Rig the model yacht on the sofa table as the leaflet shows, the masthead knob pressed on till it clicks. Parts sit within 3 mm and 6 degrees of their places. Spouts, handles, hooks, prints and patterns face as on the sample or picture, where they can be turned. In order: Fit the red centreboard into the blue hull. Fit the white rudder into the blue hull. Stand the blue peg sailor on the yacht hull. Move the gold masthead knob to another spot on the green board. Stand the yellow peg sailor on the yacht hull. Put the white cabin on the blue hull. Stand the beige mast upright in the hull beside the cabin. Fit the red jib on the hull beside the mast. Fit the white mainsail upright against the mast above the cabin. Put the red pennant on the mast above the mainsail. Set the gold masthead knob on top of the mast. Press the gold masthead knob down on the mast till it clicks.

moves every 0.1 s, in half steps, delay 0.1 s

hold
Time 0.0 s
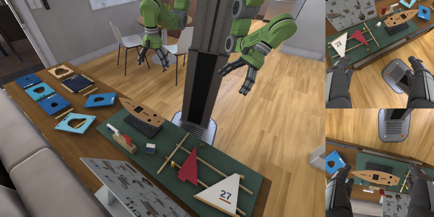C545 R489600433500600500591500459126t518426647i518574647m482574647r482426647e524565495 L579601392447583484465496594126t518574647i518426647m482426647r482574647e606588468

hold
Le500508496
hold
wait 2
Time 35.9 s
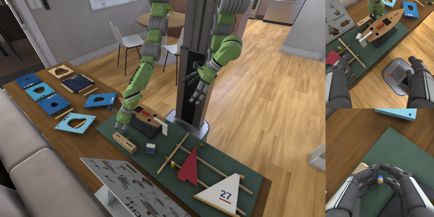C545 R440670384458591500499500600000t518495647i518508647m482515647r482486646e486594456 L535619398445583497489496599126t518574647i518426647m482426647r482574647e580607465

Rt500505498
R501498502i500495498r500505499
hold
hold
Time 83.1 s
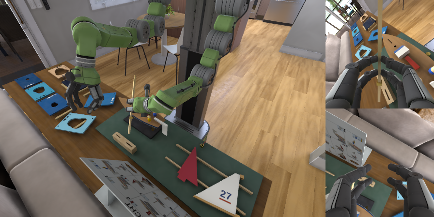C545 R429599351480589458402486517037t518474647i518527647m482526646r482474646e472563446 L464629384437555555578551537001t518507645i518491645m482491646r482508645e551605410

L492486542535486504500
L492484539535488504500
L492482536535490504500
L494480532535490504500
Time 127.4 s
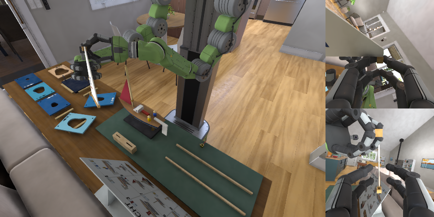C545 R429580379549472417413478456025t518479647i518520647m482523646r482479647e460584475 L432561388401493492503409541005t519511646i518490645m482495645r482505645e551606427

R526486466t500505500i500494500m500496500r500505500
R523488472t500505500m500496500r500505500
R515492484500500500500t500505500i500496500m500496500r500505500
R508494493t500505500i500495500m500496500r500505500
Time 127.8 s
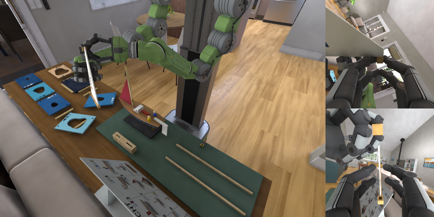C545 R433578372549472418413480455013t518485647i518514647m482518646r482485647e461584472 L432561388401493492503409541005t519511646i518490645m482495645r482505645e551606427

Rt500505500i500495500m500496500r500505500
Rt500505500i500495500m500496500r500505500
Rt500505500i500495500m500496500r500505500
Rt500505500i500495500m500496500r500505500
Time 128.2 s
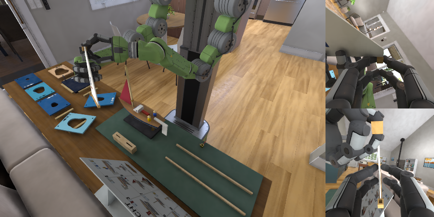C545 R434578371549471418413480455002t518491647i518509647m482513646r482490647e461584472 L432561388401493492503409541005t519511646i518490645m482495645r482505645e551606427

Rt500499500i500499500m500496500r500505500
Rt500499499m500495500
Rm500495500r500501499
Rt500508497i500488495m500492496r500510495
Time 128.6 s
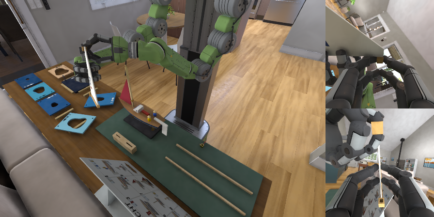C545 R434578371549471418413480455002t518491647i518509648m482510647r482493648e461584472 L432561388401493492503409541005t518511646i518490645m482495645r482505645e551606427

Rt500521490i500470483m500474485r500529483
Rt500530481i500458468m500461471r500542468
Rt500532477i500454461m500458465r500545462
Rr500544463
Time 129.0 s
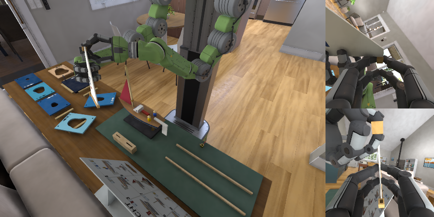C545 R434578371549471418413480455000t518495646i518507647m482508646r482495646e461584472 L432561388401493492503409541005t518511646i518490645m482495645r482505645e551606427

Ri500455462m500458466r500543464
Rt500531478
Lt500489495i500517492m500515492r500485492
L506498500t500496499i500506498m500505498r500495498
L507498502t500501500i500499500m500499500r500501500
Lt500501500m500499500r500501500
Lt500502500i500499500m500499500r500501500
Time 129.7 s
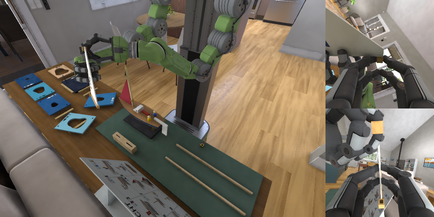C545 R434578371549472418413480455000t518495646i518507647m482508645r482496646e461584472 L433561388401493492503409541008t519512647i518488646m482493646r482507646e551606427

Lt500502499i500498499m500498499r500502499
L504500502t500506500i500495500m500493500r500507500
L510500502t500509500i500488500m500487501r500513501
L517500501t500506500i500487500m500488501r500512501
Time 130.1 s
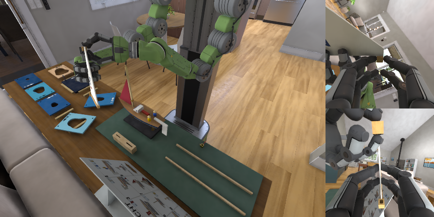C545 R433578371549472418413480455000t518495646i518507647m482507645r482496646e461584472 L433561388401493492503409541020t519519647i518482646m482486646r482513646e551607427

L527498503t500503500i500489500
L537500502r500504500
L547508502499500496500i500502500m500498500
L553516496496502493500i500505500
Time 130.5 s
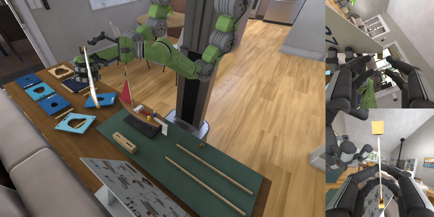C545 R434578371549471418413480455000t518495646i518507647m482507645r482496646e461584472 L440562388400494492502409542033t519522647i518473646m482479646r482521646e556608429

L553530488494504487500
L551544476491504481500
L547556469487504474500
L546564465485504471500
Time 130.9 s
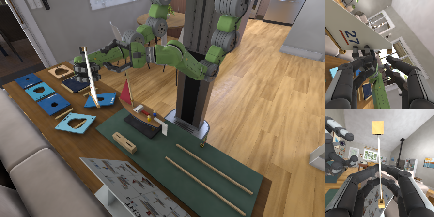C545 R434578371549472418413480455000t518495646i518507647m482507645r482496646e461584472 L451571384400507494491412547028t519522647i518477646m482478646r482522646e562609430

R508494509503498500500 L546570462485504468500
R517490520506494500500 L545570460485506468500
R528482534510490502500 L544570462484506466500
R535474546514486504500 L544570462484504466500
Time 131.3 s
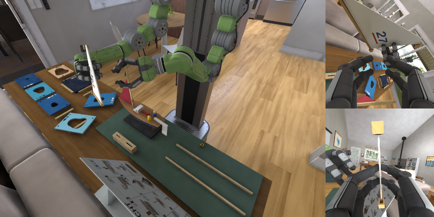C545 R437576375553475419415482451000t518495646i518507647m482507645r482496646e463584475 L461587375405530496474423558028t519522647i518477646m482478646r482522646e564609428

R546468558517482504500 L545570463484504466500
R553464566520480504500 L545568463485506468500
R555462569522478504500 L544570462487506467500
R555464569522478504500i500454461m500458467e522476526 L544570462484504466500e495498488
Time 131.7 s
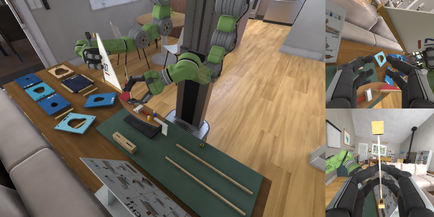C545 R447569388563489423423488438000t518495646i518507647m482507645r482496646e469583482 L470603367414551496459438567028t519522647i518477646m482478646r482522646e564608425

R557464567522478504500 L544572462484504466500e495502486
R554466567522478504500 L544572462484504466500
R546476558518480503500e509500511 L542572463484504466500e496498493
R538486546514482504500e504508505 L542570463484504466500e495498488
